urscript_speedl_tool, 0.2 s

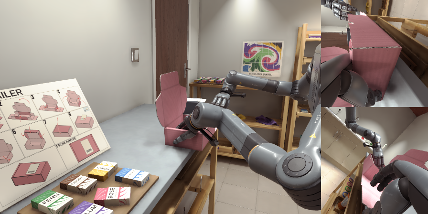R 303 338 1205, -30 87 -40, -41 -50 -76, 48, tips 17 14 124, 26 79 125, 6 79 124, -15 79 121. L 62 353 890, -68 68 28, -38 0 -93, 4, tips 17 -38 122, 25 -58 124, 6 -59 124, -14 -60 121. Base. Camera 1240, 0 24 97, 100 1 0

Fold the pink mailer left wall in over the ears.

speedl(in_tool([0.062, -0.155, 0.000, -0.32, 0.24, 0.02]), a=5) # right
rq_move(128) # right
set_thumb([0.000, 0.000, 0.000]) # right
set_index([0.000, 0.000, 0.000]) # right
set_middle([0.000, 0.000, 0.000]) # right
set_ring([0.000, 0.000, 0.000]) # right
speedl(in_tool([0.000, 0.000, 0.000, 0.00, 0.00, 0.00]), a=5) # left
rq_move(255) # left
set_thumb([0.000, 0.000, 0.000]) # left
set_index([0.000, 0.000, 0.000]) # left
set_middle([0.000, 0.000, 0.000]) # left
set_ring([0.000, 0.000, 0.000]) # left
set_base([0.000, 0.000, 0.00])
